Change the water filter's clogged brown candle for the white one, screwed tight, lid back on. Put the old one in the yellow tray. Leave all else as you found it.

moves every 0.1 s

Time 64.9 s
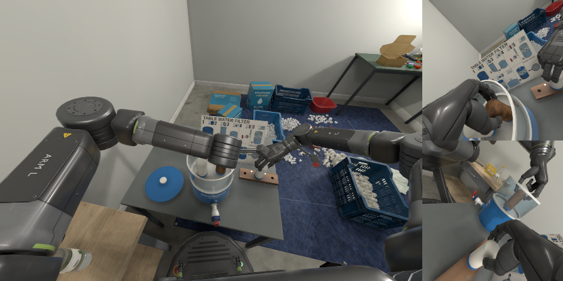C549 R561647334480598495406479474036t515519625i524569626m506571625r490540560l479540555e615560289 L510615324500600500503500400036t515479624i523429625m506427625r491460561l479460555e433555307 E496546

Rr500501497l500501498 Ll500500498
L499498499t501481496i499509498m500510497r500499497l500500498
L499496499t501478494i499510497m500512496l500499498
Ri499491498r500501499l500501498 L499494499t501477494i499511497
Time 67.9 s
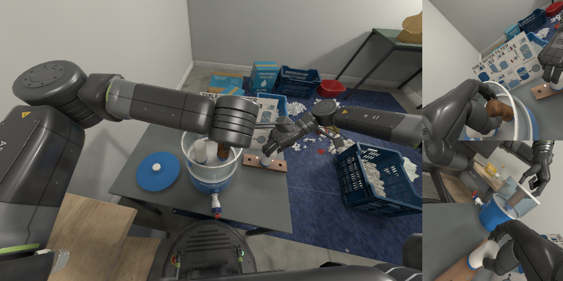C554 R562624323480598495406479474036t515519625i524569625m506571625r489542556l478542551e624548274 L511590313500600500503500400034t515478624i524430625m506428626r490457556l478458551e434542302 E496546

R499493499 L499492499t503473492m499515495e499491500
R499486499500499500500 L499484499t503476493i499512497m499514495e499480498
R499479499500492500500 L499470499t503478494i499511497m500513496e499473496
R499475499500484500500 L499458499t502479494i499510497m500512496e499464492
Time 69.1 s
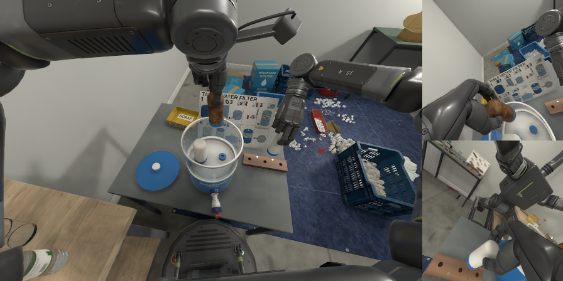C555 R562599323492598481465480409036t515519625i524569626m506571625r490543556l478542551e605538293 L503558324505600501503501400035t515479624i524430625m506428626r490457556l478458551e419519293 E496546

R497470499500460500500e466466515 L464498546502500494500e466525498
R498470498500460500500e460449510 L465499544503501494500e471525497
R498470498500461499500e457444504 L465503544503501493500e473523495
R498469498500460499500e459449499 L466508544503500493500
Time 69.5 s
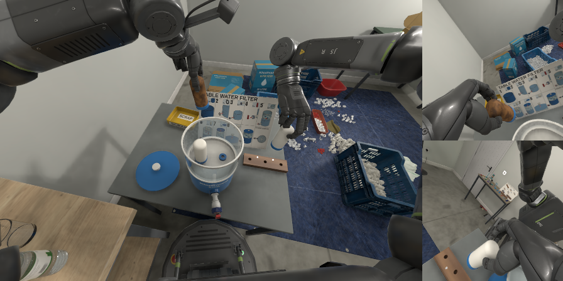C555 R562587323505598480524480405036t515519625i524569626m506571625r490543556l478542551e592520296 L488559345515599504502504400035t515479624i524430625m506428626r490457556l478458551e408528291 E496546

R498469498500460499500e468457493 L468518543502500493500
R499469498500460500500e477464489 L472526541503500493500
R499470498500460500500e485469486 L477535537503500492500
R499471498500460500500e492474484 L482541532503500492500
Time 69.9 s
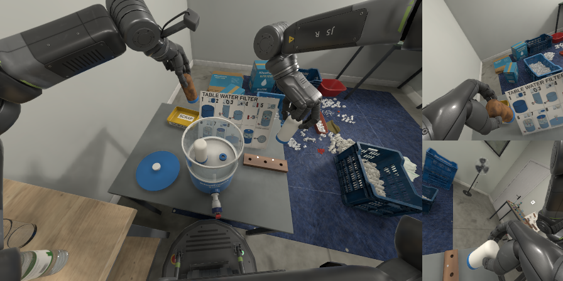C555 R563577323513598485565480426036t515519625i524569626m506571625r490543556l478542551e583505292 L478567360523597506502506400035t515479624i524430625m506428626r490457556l478458551e401538290 E496546

R499470498500461499500e499478483 L485544529503501492500
R499470497500461499500e506481481 L485545528503501493500
R499470497500461500500e511483479 L485546528503500493500
R498472497500461500500e515486477 L486547528503500492500
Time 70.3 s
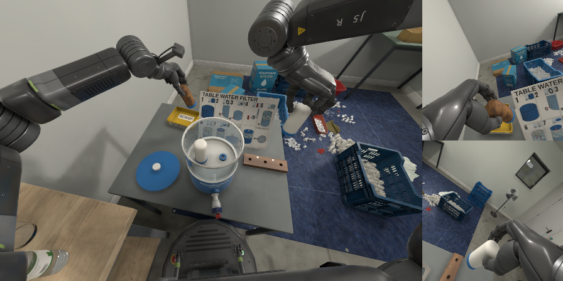C555 R563564323520598495595479477036t515519625i524569626m506571625r490543556l478542551e585497284 L471587374533594509502509400035t515479624i524430625m506428626r490457556l478458551e399551289 E496546

R492478496500461500500e514489479 L487547528503501492500
R485485494500461500500e512492482 L487545528503501493500
R477491493500461500500e510495487 L488542526503501493500
R472495492500460500500e509497490 L489537524502500494500
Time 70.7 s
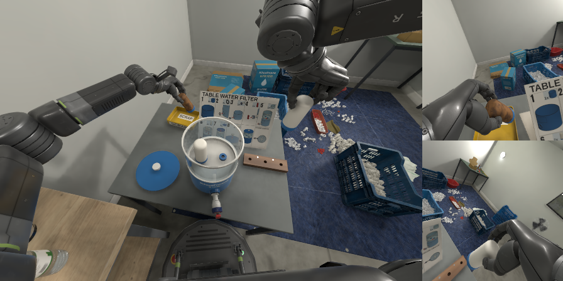C555 R559558322520598505595479522036t515519625i524569626m506571625r490543556l478542551e590493276 L466603384541590512502512401035t514479624i524430625m506428626r490457556l478458551e401562290 E496546

R470498491500460500500e510499491 L492527518502500495500
R470498491500460500500e512501491 L496516511
R470498491500461500500e515505492 L499507504501500498500
R470498491500461500500
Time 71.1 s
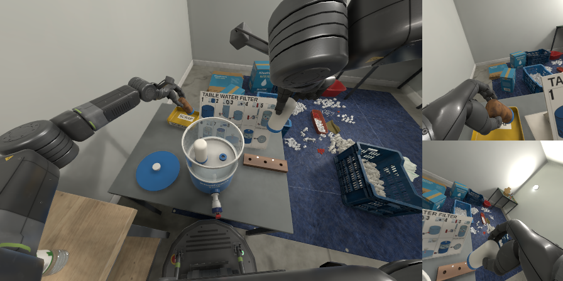C555 R545558319514598515565479573036t515519625i524569626m506571625r490543556l478542551e595493272 L463615391546588513502513401035t514479624i524430625m506428626r490457556l478458551e405568291 E496546

R470499492500461501500e525520501
R471498493500460501500e528524502
R472498493500460501500 L500497499
R471498493500461500500
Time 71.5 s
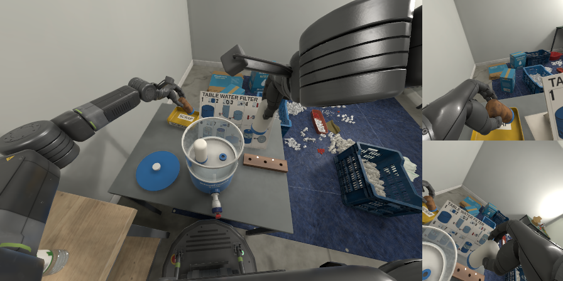C555 R535558317506598520524479595036t515519625i524569626m506571625r490543556l478542551e604501272 L463615391547587513503514401035t514479624i524430625m506428626r490457556l478458551e405568291 E496546

R470499492500461501500
R470499493500461501500e521523498
R471498493500460501500e518523499
R471498494500460501500e514522502 Lt503482496i499508498m500510496
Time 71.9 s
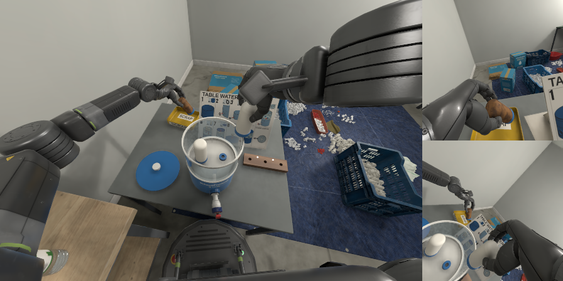C555 R521558314494598520466479592036t515519625i524569626m506571625r490543556l478542551e612509272 L463615391547587513503513401035t514479624i524430625m506428626r490457556l478458551e405568291 E496546

R473502494499463501500e509520506
R475507495499467501500e504518510
R483516497500478501500e501516511
R491526498500489501500e500515511
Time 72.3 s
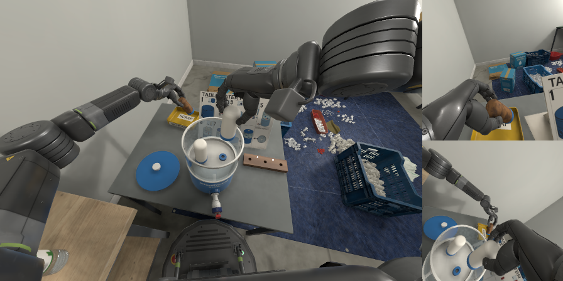C555 R511561312485598515430479568036t515519625i524569626m506571625r490543556l478542551e614516275 L463615391547587513503513401035t515479624i524430625m506429625r490457556l478458551e405568291 E496546

R498532498e500515510
R500532499e500515510
R500526499e498513509
R500519499e499511507
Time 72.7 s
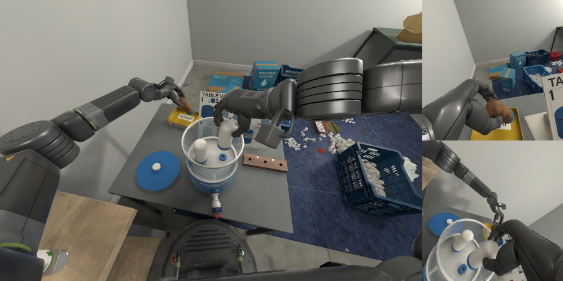C555 R511573312485598514428479566036t515519625i524569626m506571625r490543556l478542551e614521279 L463615391547587513503513401035t515479624i524430625m506429625r490457556l478458551e405568291 E496546

R500509499500500500500e498506504
Re500501501
hold
R500498498
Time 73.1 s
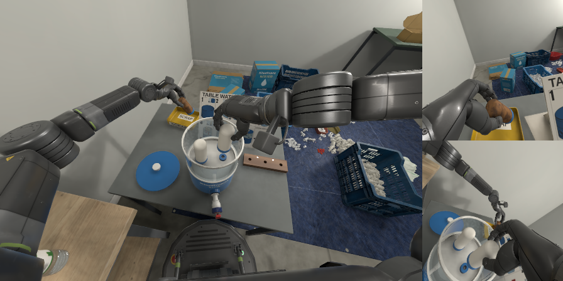C555 R511577312485598514428479566036t515519625i524569626m506571625r490543556l478542551e614523279 L463615391547587513503514401035t515479624i524430625m506429625r490457556l478458551e405568291 E496546

hold
hold
hold
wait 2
Lt501482496m501509497
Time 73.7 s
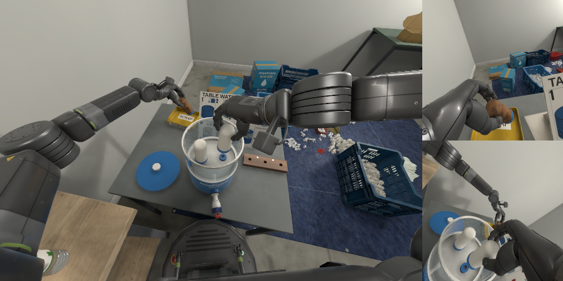C555 R511577312485598514428479566036t515519625i524569626m506571625r490543556l478542551e614523280 L463615391547587513503513401035t515479624i524430625m506429625r490457556l478458551e405568291 E496546

L501496499
hold
hold
Rt500518496 L500498498
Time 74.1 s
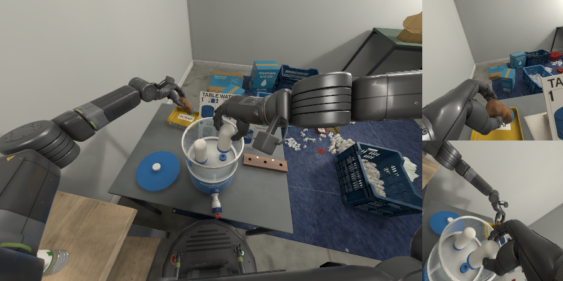C555 R511577312485598514428479566036t515519625i524569626m506571625r490543556l478542551e614523280 L464615391547587513503513401035t515479624i524430625m507428625r490457556l478458551e405568291 E496546

hold
hold
Le500493502
Le500485504
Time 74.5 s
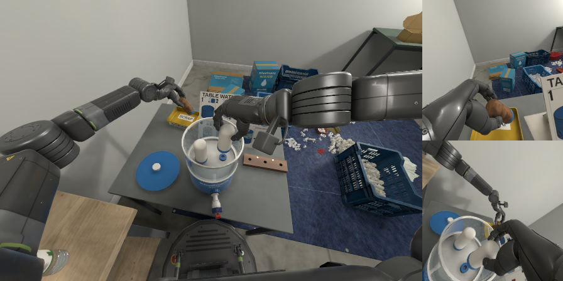C555 R511577312485598514428479566036t515519625i524569626m506571625r490543556l478542551e614523280 L464615391547587513502513401035t515479624i524430625m507428625r490457556l478458551e405567291 E496546

Le500479505
Le502478505
Le503478505
Le505478505
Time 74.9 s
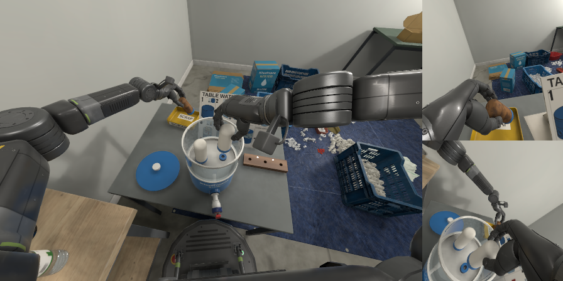C555 R511576312485598514428479566036t515519625i524569626m506571625r490543556l478542551e614523279 L464614391547587513502514401035t515479624i524430625m507428625r490457556l478458551e405559293 E496546

Le506480505
Le507481505
Le506485504
hold
